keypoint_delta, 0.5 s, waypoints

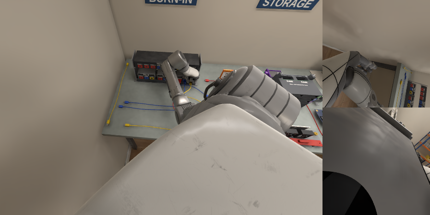R 204 695 631, 3 100 3, 100 -3 -8, 2, tips 16 37 134, 17 63 135, 7 49 67, -11 46 60. L -268 700 -127, 40 -15 90, 56 -74 -38, 104, tips 9 10 133, 25 -112 135, 6 -113 135, -11 -113 131. Base. Head -47 59. Camera 751, 0 85 52, 100 0 0

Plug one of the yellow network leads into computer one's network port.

R500500508505500500496500501t506535483i507464480m500500500r500500500 L500500499m500500500 B500500500
